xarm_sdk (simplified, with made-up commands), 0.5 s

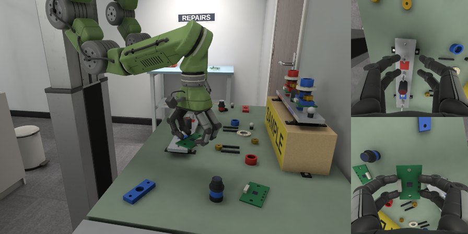R 397 -300 97, 0 0 -100, -87 49 0, 38, tips 18 -29 132, 18 24 129, -18 29 131, -18 -29 131. L 355 69 102, 0 0 -100, 100 4 1, 38, tips 19 27 147, 18 -27 147, -18 -27 146, -18 26 147. Base. Camera 480 -882 366, -21 92 -33, 98 21 -2
right.set_servo_cartesian([396.6, -300.2, 97.1, -179.8, -0.1, -119.5])
right.set_gripper_position(254)
right.move_thumb(18.4, -29.4, 131.8)
right.move_index(18.4, 24.3, 128.9)
right.move_middle(-18.4, 29.0, 130.8)
right.move_ring(-18.4, -28.7, 131.3)
left.set_servo_cartesian([355.0, 68.9, 101.7, 179.7, -0.2, 92.5])
left.set_gripper_position(258)
left.move_thumb(18.9, 27.3, 146.8)
left.move_index(18.4, -27.0, 146.9)
left.move_middle(-18.4, -26.7, 146.4)
left.move_ring(-18.4, 26.5, 146.6)
base.move(0.0, 0.0, 0.0)

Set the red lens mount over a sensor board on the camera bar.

right.set_servo_cartesian([421.1, -246.9, 97.0, -179.9, 0.0, -174.7])
right.set_gripper_position(248)
right.move_thumb(18.4, -28.9, 132.0)
right.move_index(18.4, 24.5, 129.0)
right.move_middle(-18.4, 23.7, 128.9)
right.move_ring(-18.4, -24.5, 129.8)
left.set_servo_cartesian([437.2, 160.1, 99.1, 179.5, -0.3, 90.9])
left.set_gripper_position(260)
left.move_thumb(18.9, 27.5, 146.8)
left.move_index(18.4, -27.2, 146.8)
left.move_middle(-18.4, -26.9, 146.4)
left.move_ring(-18.4, 26.7, 146.5)
base.move(-0.1, 0.1, 0.0)
